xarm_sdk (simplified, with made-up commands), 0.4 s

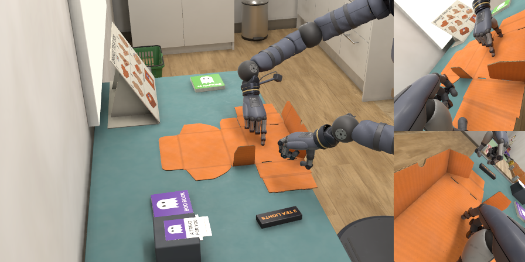R 566 -68 13, 1 1 -100, -7 100 0, 72, tips 16 -13 122, 15 104 124, 6 44 74, -10 40 66, -22 39 60. L 516 208 73, 21 -15 -97, -75 61 -26, 26, tips 16 -18 106, 16 -75 108, 7 -43 74, -10 -40 67, -22 -39 60. Base. Camera 875 1506 952, -5 -87 -50, -100 8 -4
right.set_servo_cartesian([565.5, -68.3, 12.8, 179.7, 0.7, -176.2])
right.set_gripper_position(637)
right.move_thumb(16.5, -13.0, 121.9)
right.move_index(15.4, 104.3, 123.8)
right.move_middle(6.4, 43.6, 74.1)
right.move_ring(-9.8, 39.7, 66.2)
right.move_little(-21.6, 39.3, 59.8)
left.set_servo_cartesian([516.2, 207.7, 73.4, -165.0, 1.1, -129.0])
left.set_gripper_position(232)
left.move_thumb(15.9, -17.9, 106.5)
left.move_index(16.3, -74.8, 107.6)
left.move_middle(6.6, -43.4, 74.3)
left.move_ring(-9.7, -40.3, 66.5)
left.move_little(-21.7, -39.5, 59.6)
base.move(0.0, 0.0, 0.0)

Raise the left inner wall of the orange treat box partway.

right.set_servo_cartesian([563.9, -72.5, -5.3, 180.6, 0.1, -176.5])
right.set_gripper_position(500)
right.move_thumb(17.0, -8.0, 122.9)
right.move_index(16.2, 91.0, 126.9)
right.move_middle(6.4, 43.5, 74.8)
right.move_ring(-9.7, 39.6, 66.3)
right.move_little(-21.5, 39.3, 59.7)
left.set_servo_cartesian([450.2, 235.9, 58.1, -159.4, 0.1, -118.7])
left.move_thumb(16.5, -17.7, 106.7)
left.move_index(16.1, -74.9, 107.7)
left.move_middle(6.4, -43.4, 74.6)
left.move_ring(-9.7, -40.3, 66.7)
left.move_little(-21.5, -39.5, 59.5)
